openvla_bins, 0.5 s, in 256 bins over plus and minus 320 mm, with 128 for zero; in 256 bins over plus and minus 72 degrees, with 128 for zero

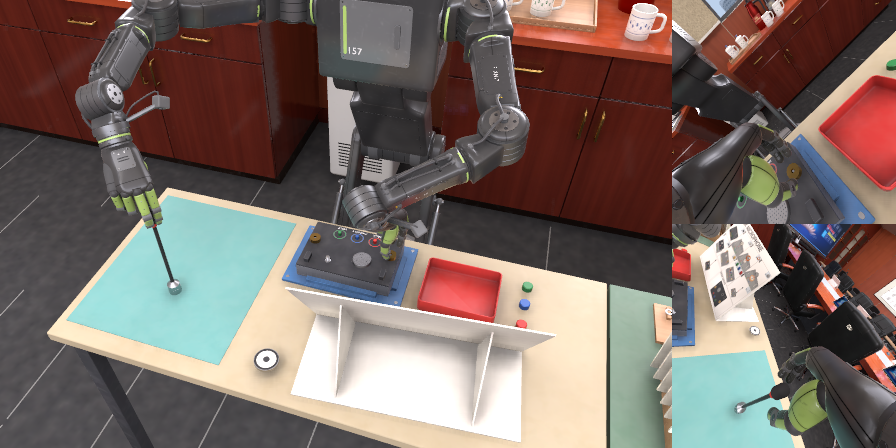R -360 -26 1120, 3 72 70, 44 61 -65, 44, tips 15 17 124, 24 76 125, 6 76 125, -10 40 66, -22 39 60. L 120 50 1251, 2 72 69, -48 62 -62, 30, tips 15 -24 124, 24 -70 125, 6 -70 125, -10 -40 66, -22 -39 59. Base. Camera 1789, -2 -72 -69

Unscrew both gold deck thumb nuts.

131 117 119 128 130 130 92 128 130 128 128 126 128 128 126 128 128 128 128 128 128 128 128 128 128 128 128 128 81 128 128 128 128 128 128 128 128 128 128 128 128 128 128 128 128 128 128
